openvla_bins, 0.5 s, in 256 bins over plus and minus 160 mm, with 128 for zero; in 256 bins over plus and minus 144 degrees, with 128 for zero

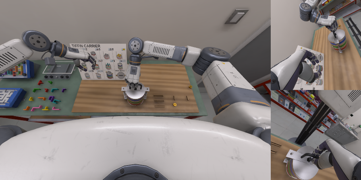R 1 -30 560, 0 46 89, -20 87 -45, 0, tips 15 37 124, 24 51 125, 6 51 125, -10 40 64, -21 39 58. L -271 -128 529, 1 46 89, -89 42 -21, 28, tips 15 -25 124, 24 -68 125, 6 -69 125, -10 -40 66, -22 -40 59. Base. Head 0 63. Camera 718, 0 -45 -89

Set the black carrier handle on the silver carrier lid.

128 129 130 128 128 128 0 128 128 127 128 128 128 128 128 128 128 128 128 128 128 128 128 128 128 128 128 128 76 128 128 128 128 128 128 128 128 128 128 128 128 128 128 128 128 128 128 128 128
